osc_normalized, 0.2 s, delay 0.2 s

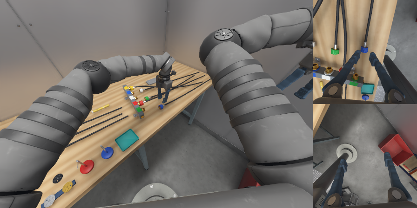R 351 -531 310, 0 0 -100, 0 -100 0, 124. L 606 -100 100, 3 2 -100, -85 -52 -3, 31. Camera 100 -8 578, 69 -7 -72, -10 -99 0

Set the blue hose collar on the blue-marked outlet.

[0.000, 0.000, 0.000, 0.000, 0.000, 0.000, -1.00, 0.047, -0.076, -0.092, 0.025, -0.037, 0.014, 0.63]
